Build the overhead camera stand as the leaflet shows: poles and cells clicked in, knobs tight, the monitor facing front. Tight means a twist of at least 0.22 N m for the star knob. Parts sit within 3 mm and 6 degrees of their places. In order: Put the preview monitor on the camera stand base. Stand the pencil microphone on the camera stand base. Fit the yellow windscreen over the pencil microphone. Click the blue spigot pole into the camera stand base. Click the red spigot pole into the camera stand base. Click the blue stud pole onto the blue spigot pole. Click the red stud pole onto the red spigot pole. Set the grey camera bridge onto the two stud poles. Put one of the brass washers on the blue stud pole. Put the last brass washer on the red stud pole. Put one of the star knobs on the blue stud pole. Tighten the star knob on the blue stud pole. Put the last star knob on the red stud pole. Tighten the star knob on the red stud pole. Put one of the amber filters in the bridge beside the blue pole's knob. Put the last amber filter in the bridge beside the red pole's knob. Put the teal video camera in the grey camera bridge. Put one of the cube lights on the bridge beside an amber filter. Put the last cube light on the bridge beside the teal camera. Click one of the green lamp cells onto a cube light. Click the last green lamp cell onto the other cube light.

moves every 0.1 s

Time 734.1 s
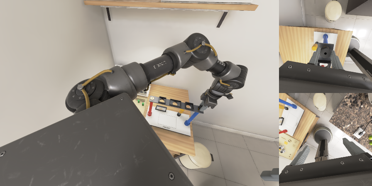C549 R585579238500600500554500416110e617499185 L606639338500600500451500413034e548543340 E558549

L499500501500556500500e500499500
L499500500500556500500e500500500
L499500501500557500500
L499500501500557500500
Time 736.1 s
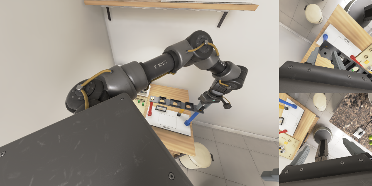C549 R585579238500600500554500416110e617499184 L605639337500600500403500475044e549541339 E558549

L500500500500444500500
L500500500500444500500
L500499500500443500500
L500500500500443500500
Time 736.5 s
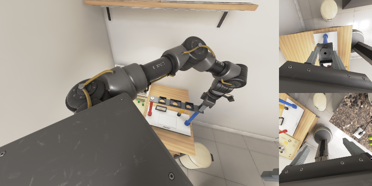C549 R585579238500600500554500416110e617499184 L606639337500600500451500413044e548547341 E558549

L500500500500443500500
L499501500500444500500e499507502
L499500500500444500500e499501501
L500500500500444500500e500499499
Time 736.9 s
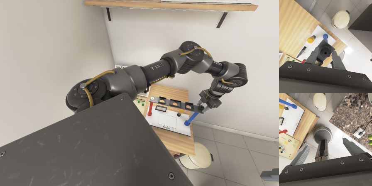C549 R585579238500600500554500416110e617500185 L605639337500600500529500404044e548550342 E558549

L500500500500444500500e500499499
L500499500500443500500
L500500499500443500500e500500500
L500500500500443500500e500497497
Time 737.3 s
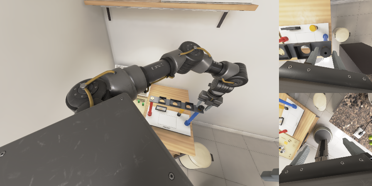C549 R585579238500600500554500416110e617499185 L606639338500600500589500455044e548550342 E558549

L500499500500444500500
L500500500500444500500e500501499
L499501500500444500500e500498500
L500499500500444500500e500497498
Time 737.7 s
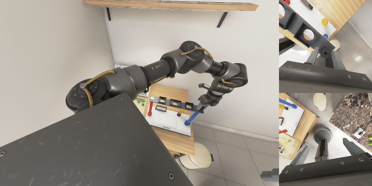C549 R585579238500600500554500416110e617500185 L606639337500600500595500533044e548550342 E558549

L500499500500444500500e501500501
L499500500500443500500e500500501
L500500500500443500500e501500501
L500501500499444500500e500501501
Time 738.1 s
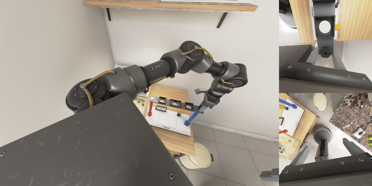C549 R585579238500600500554500416110e617500185 L606639338500600500542499591044e548550342 E558549

L500500500499447500500e500498500
L499500500500465500500
hold
hold
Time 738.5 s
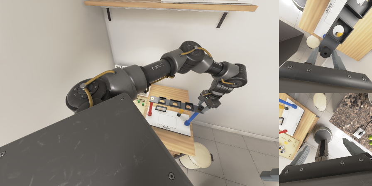C549 R585579238500600500554500416110e617500185 L606639337500600500493500600044e548550342 E558549

L500499500500500500460
L500499500500500500460
L500500500500500500460
L500500500500500500460
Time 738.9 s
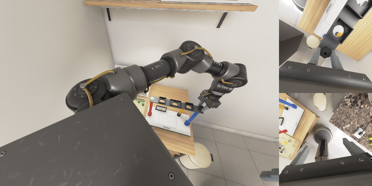C549 R585579238500600500554500416110e617500185 L606639338500600500492500600033e548550342 E558549

hold
hold
L500500500500504500500
L500500500500523500500
L500500500500543500500
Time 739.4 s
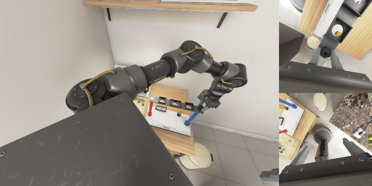C549 R585579238500600500554500416110e617500185 L606639338500600500505500600033e548549341 E558549

L500500499500554500500e501487497
L500500499500556500500
L500500499500557500500
L500500500500556500500
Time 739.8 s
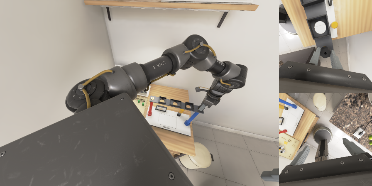C549 R585579238500600500554500416110e617499184 L606639338500600500574500567033e549544340 E558549

L500500500500557500500e501498498
L500500499500557500500
L499500499500556500500e500500500
L499500499500556500500e500500500
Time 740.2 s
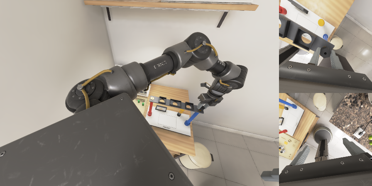C549 R585579238500600500554500416110e617499184 L606639338500600500600500494033e549542339 E558549

L499500499500557500500e499502502
L499500499500557500500e499503502
L499500499500557500500e501503499
L499500499500557500500e500500500
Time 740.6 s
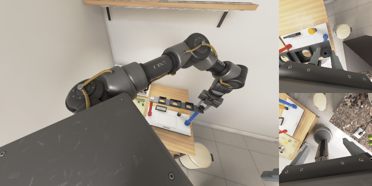C549 R585579238500600500554500416110e617499184 L606639338500600500564500424033e548543339 E558549

L499500499500557500500e500499500
L498500500500557500500e500500500
R499499500 L498500500500556500500e500500500
L498500500500556500500e500500500
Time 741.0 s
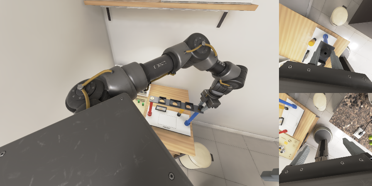C549 R585579238500600500554500416110e617499185 L606639338500600500490500401033e548543339 E558549

L498500500500557500500e500500500
L498500501500556500500e500501500
L498501501500556500500e499502502
L499501501500556500500e499502502
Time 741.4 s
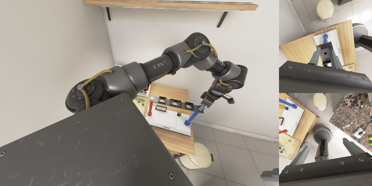C549 R585578238500600500554500416110e617499185 L606639338500600500421500439033e548543340 E558549

L499501501500556500500
L499501501500557500500
L499501501500557500500
L499501501500553500500
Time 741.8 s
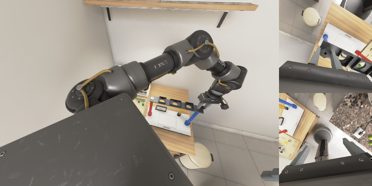C549 R585578238500600500554500416110e617499185 L606639338500600500401500515033e549540338 E558549

L499501501500534500500e501497498
R500500500 L500501500500514500500
hold
hold
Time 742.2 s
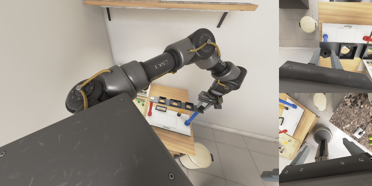C549 R585579237500600500554500416110e617499184 L606639337500600500410500545033e549539337 E558549

hold
L500500500500499500511
hold
hold
hold
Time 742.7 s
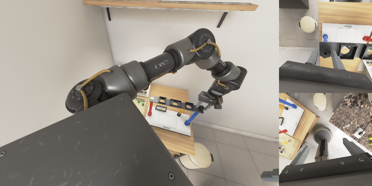C549 R585579237500600500554500416110e617499184 L606639337500600500410500544044e549539337 E558549

hold
L500500500
R500500500 L500500500500488500500
L500500500500466500500
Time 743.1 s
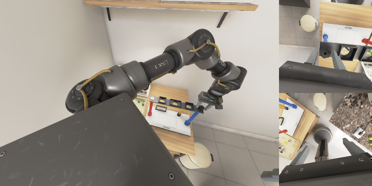C549 R585579238500600500554500416110e617499185 L606639337500600500406500533044e549539338 E558549

L500500500500450500500
L499500500500444500500
L500500501500444500500
L500500500500443500500
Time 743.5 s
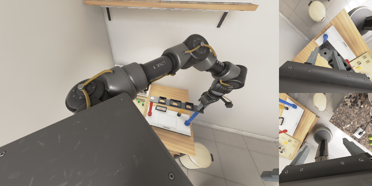C549 R585579238500600500554500416110e617499184 L606639337500600500410500456044e548544340 E558549

L500500500500444500500
L499500500500444500500
L500500500500443500500
L500500499500443500500e500508501
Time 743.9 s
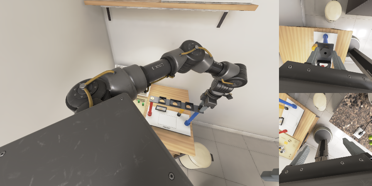C549 R585579238500600500554500416110e617499184 L606639338500600500469500405044e548549341 E558549

L500500500500444500500e500503500
L500500500500444500500e500501500
L500500500500444500500e500501499
L500500499500444500500e501499501
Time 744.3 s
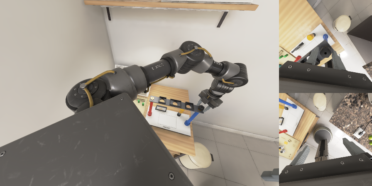C549 R585578238500600500554500416110e617499184 L606639338500600500547500412044e548550342 E558549

L499500499500444500500e500498501
L499500500500444500500e499500500
L500500501500443500500e500500500
L500499500500443500500e500500500
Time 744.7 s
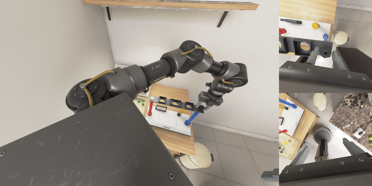C549 R585578238500600500554500416110e617499184 L606639338500600500596500473044e548550342 E558549

L500499500500443500500e500499499
L499501500500443500500e500500500
L500500500500444500500
L500500500500444500500e500502500
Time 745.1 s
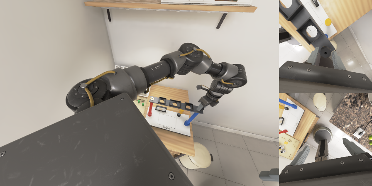C549 R585580238500600500554500416110e618500185 L606640338500600500586500551044e548552342 E558549

L500501500500444500500e500499498
L500499500500444500500e500497499
L500498499500443500500e501499501
L499500500500443500500e500500500
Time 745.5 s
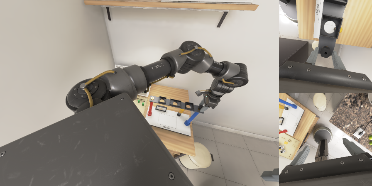C549 R585578238500600500554500416110e617499185 L606639338500600500523500597044e548550342 E558549

L499501500500456500500
L500500500499477500500
hold
hold
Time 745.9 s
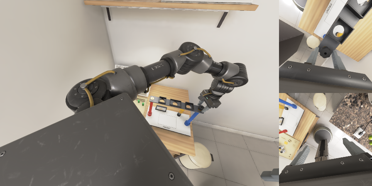C549 R585579237500600500554500416110e617499184 L606639337500600500492500600044e548551342 E558549

L500500500500500500460
L500500500500500500460
L500500500500500500460
L500500500500501500460
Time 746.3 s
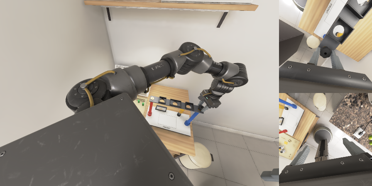C549 R585579238500600500554500416110e617499185 L606639338500600500492500600035e548551342 E558549

L500500500500501500490
L500500500501500500490
L500500500501512500490
L500500500500534500500e501489498
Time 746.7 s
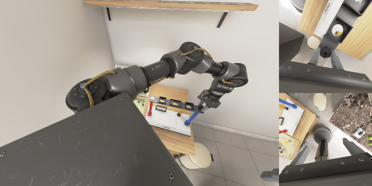C549 R585579238500600500554500416110e617499185 L606639338500600500505500600034e548551341 E558549

L500500500500551500500
L499500499501556500500
L500500500500556500500
L500500500500557500500
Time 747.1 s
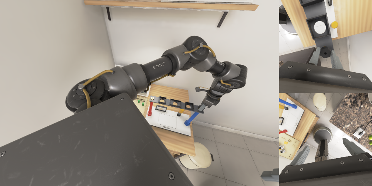C549 R585578238500600500554500416110e617499184 L606639338500600500574501567034e548545340 E558549

L499500499500557500500
L499500499500557499500e500495499
L500500500500557500500e499501502
L500500500500557500500e499502502
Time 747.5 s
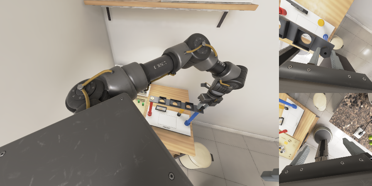C549 R585579238500600500554500416110e617499184 L606639338500600500600500492034e549543339 E558549

L499500500500557500500e500500500
L499500499500558500500e500499500
L499500499500558500500e500500500
L499500500499557500500e499501502
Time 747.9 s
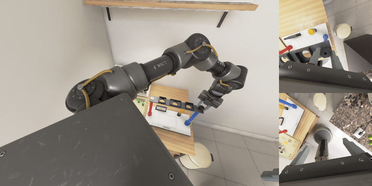C549 R585579238500600500554500416110e617499184 L606639338500600500562500422034e549543339 E558549

L499500500499557500500
L499500500500557500500e500500500
R499500500 L499500500500557500500e499503502
L499500500499557500500e499503502
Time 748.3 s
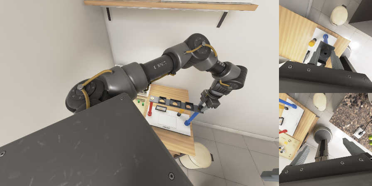C549 R585579238500600500554500416110e617499185 L606639338500600500486500401034e549543339 E558549

L498500500499545500500
L499500500500524500500
hold
R500500499
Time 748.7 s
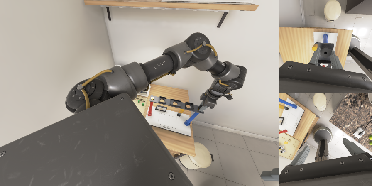C549 R585579238500600500554500416110e617499185 L606639338500600500457500410033e549543339 E558549

hold
L500500499500504500500
L500500499500519500500e501503499
L500500499500533500500
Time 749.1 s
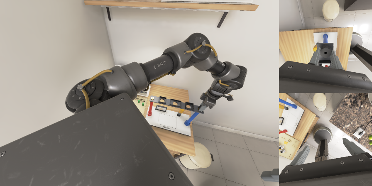C549 R585579237500600500554500416110e617499184 L605639338500600500444500417033e549543339 E558549

L500500500500527500500
L500500499500513500500
hold
hold
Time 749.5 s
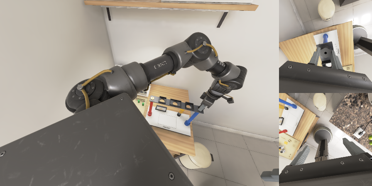C549 R585579237500600500554500416110e617499184 L605639338500600500432500427033e549542339 E558549

L500500499500503500513
hold
hold
hold
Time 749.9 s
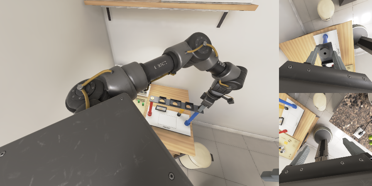C549 R585579237500600500554500416110e617499185 L606639337500600500430500428046e549542339 E558549

L500497501
R500500501 L499483502
L499467501500500500508
L500453500
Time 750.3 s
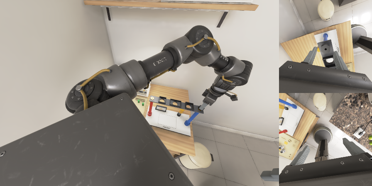C549 R585579238500600500554500416110e617499184 L605631338500600500430500429054e548537339 E558549

L499446500
L496444503500498500500
L491450507500495500500
L483467515500491500500
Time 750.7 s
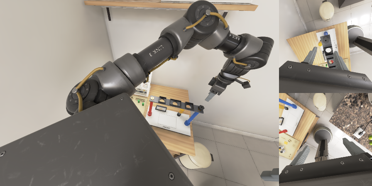C549 R585579238500600500554500416110e617499185 L603609340501600501433501426054e543523340 E558549

L474486523499486501500
L467506529499483501500
L464519531500481500500
L462525532500480500500
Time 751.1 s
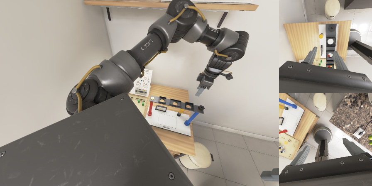C549 R585579238500600500554500416110e617499184 L590612351500600500454500411054e532522352 E558549

L462526532500480500500
L463526531500480500500
L462526531500480500500
L462526532500480501500
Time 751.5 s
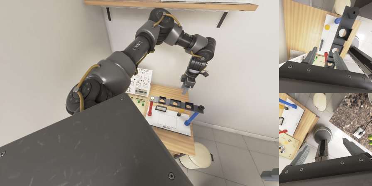C549 R585579238500600500554500416110e617499185 L574623364500600500480500402054e519529366 E558549

L462526532500481501500
L462526532500481500500
L463525532500480500500
L462525532500480500500
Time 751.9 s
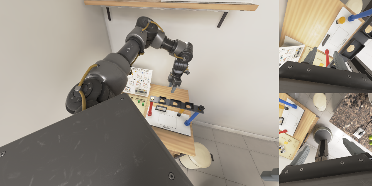C549 R585579238500600500554500416110e617499184 L559634377500600500509500400054e505537375 E558549

L462526531500480500500
L462526530500480500500
L461525528500480500500
L461524527501481500500
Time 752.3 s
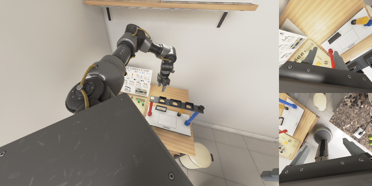C549 R585579238500600500554500416110e617499184 L543645389500600499536499407054e491545380 E558549

L459524525501481500500
L458523524500480500500
L457523522500480500500
L457522520500480500500
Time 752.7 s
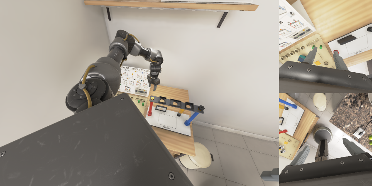C549 R585579238500600500554500416110e617499184 L525654399500600500561500421054e478552383 E558549

L456521518500481500500
L455521516500481500500
L454521514501480500500
L453520513501480500500
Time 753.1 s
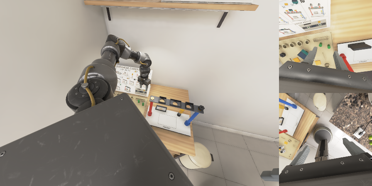C549 R585579238500600500554500416110e617499184 L507663405500600500581500441054e464557383 E558549

L452519511500480500500
L450519509500480500500
L450519507500480500500
L449518506500481500500
